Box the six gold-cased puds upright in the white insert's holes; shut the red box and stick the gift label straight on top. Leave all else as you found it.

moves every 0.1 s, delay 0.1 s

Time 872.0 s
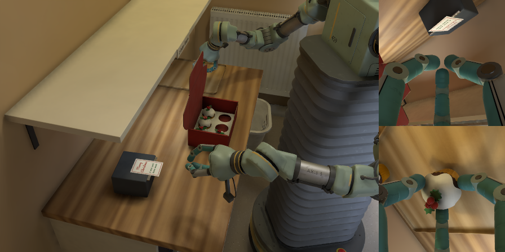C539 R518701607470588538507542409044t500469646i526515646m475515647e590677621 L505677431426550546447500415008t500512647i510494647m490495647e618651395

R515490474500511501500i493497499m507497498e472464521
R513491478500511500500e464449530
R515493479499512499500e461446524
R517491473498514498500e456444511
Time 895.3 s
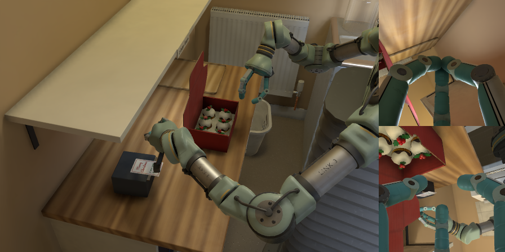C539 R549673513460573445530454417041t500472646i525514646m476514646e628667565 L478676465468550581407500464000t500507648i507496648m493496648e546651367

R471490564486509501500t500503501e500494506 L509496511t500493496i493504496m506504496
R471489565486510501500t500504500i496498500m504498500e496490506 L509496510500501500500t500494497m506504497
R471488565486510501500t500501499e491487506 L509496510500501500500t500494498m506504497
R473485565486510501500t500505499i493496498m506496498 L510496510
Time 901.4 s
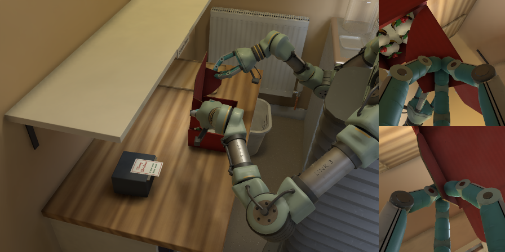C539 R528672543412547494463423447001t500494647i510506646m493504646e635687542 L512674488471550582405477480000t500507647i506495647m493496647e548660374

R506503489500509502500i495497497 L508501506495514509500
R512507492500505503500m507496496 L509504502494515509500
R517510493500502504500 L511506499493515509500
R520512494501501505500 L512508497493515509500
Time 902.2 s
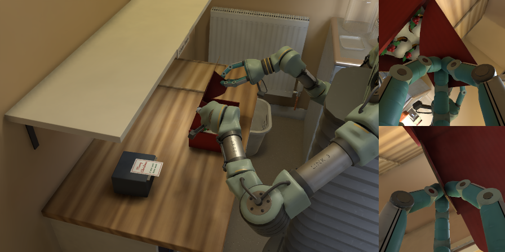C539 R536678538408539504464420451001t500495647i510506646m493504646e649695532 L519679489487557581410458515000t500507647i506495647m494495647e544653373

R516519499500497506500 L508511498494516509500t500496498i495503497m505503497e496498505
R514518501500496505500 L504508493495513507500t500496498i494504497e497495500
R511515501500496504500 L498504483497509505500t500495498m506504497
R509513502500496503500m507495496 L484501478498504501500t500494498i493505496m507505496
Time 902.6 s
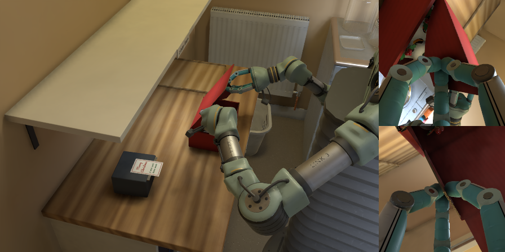C539 R540684537406533501471418450001t500495647i510507646m493505646e659696533 L521683487495561579418452532000t500506646i506495647m493495647e543651373

R507510502500497503500 L468501482499501498500t500493497i492505496m508505496
R506509502500497502500 L454502494498499496500i491506496m509505496
R504506501 L445505508497499495500t500495498i494504497m506504497
R503505501500499501500 L445508523496500495500
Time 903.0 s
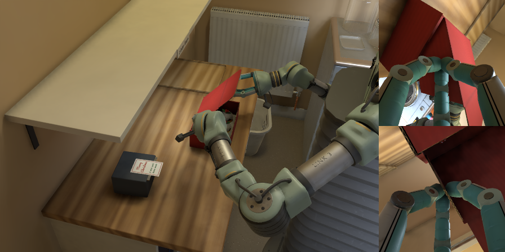C539 R542687537405530498476417449001t500495646i511508646m493505646e664696536 L510684482498562578418454534000t500506647i506496647m494496647e541649374

L449511534495501496500
R502502501 L464514545493501497500m506503497
L483517552491501498500t500495497
L502519558490500498500i495503497
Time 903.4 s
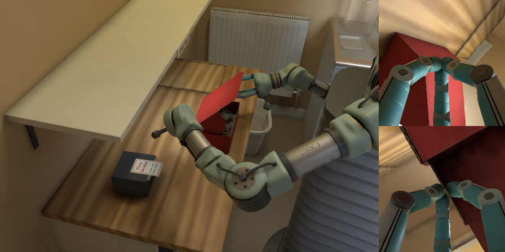C539 R542688537404529497476417449001t500495646i510508646m493505646e665696535 L495689493502567574416460538000t500506647i506496647m493496647e535649395

L514520560489500499500
L519518555489501500500m505503497
L520515547490502502500
L520511536491504504500
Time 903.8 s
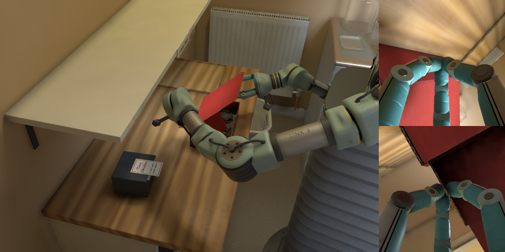C539 R542688537404529497476417449001t500495646i510508646m493505646e665696535 L498696511504575566416467543000t500506647i506495647m493496647e533649415

L519508527492505504500t500496498
L515504518494505504500
hold
L505500504
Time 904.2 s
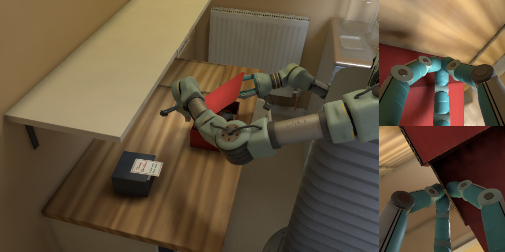C539 R543688537404529497476417449001t500495646i510508646m493505646e665696535 L503699520504581559420467550000t500507647i506495647m493496647e534648423

hold
hold
hold
Rt500504498i497496498m505496497 L502499498
R502499500t500501499i499499499m502499499 L503498496500499500500
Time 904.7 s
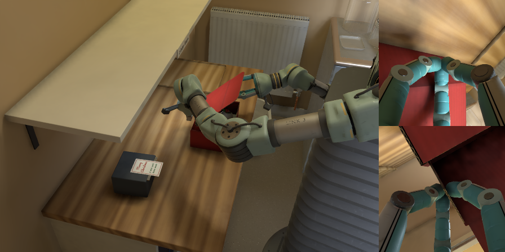C539 R542688537404529497476417449001t500495646i510508646m493505646e665696535 L504699521504581558420467551000t500507647i506495647m493496647e534648423

R503499499t500499500i501500500m499500500 L504498494500498500500
R506499498t500498500i502501500m498501500 L504498494
R516497495t500497500i503501500m497501500
R529495492t500496500i504502500m496502500 L503499497500499500500
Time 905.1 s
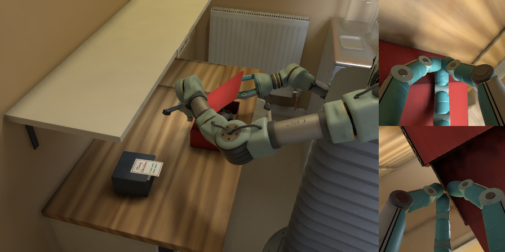C539 R544688537404529497476417449006t500493647i512509646m491506647e666696535 L504699519503581559420467550000t500507647i506496647m493496647e534648421

R538488489497499501500t500485500i511505500m490505500e532499497 Lm505502497
R540480487494497502500t500478500i517509500m483509500e532496503 L502498499i495502497
R533465485489494503500t500477500i519510501m481510500e522492515
R524453483486491504500t500484500i512506501e509489526
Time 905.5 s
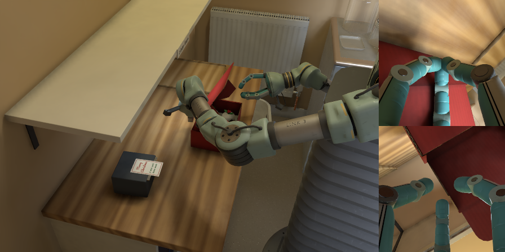C539 R556683533404528493479414453042t500472647i528517646m477514647e677695535 L505699519503581558419467549000t500507647i506495647m493496647e534648421

R514443482483489505500t500492500i504502500e494488532
R506439480482489505500i499499500e482488533
R498437479482489505500e470489530
R492437478483490505500i499499500
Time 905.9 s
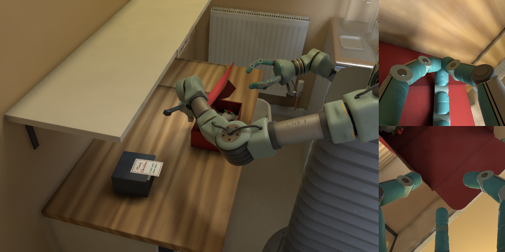C539 R559664527405520478488406469056t500464647i531518647m469518647e673692545 L505699519503581558419468549000t500507647i506495647m493495647e534648421

R487438477484490505500
R483439476485490505500
R478443477485491505500e441488513
R472448478486491504500e439489505
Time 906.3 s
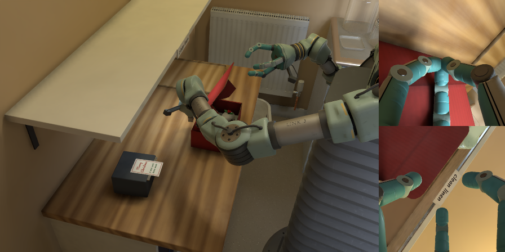C539 R554645520407510465495401485056t500464647i531518647m469518647e657688551 L505699519503581558419467549000t500507647i506495647m493495647e534648421

R462462482488493504500
R456476486490494503500
R458490490493495502500
R466497494495497502500
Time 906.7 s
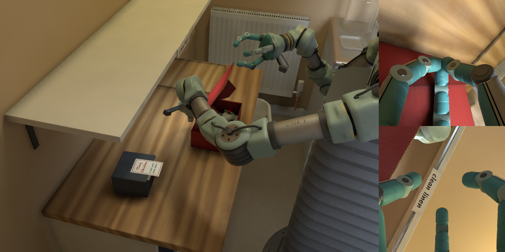C539 R540635514410502457499400498056t500464647i531518647m469518647e640685549 L504699519503581558419467549000t500507647i506495647m493495647e534648421

R479500496
hold
hold
R501499500500500500500
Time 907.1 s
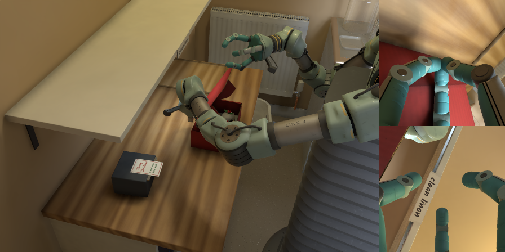C539 R535635513410500456500400500056t500464647i531518647m469518647e637685547 L505699519503581559419467549000t500507647i506495647m493495647e534648421

hold
hold
hold
R501506498500502500500
R502513496500504500500 L502499499
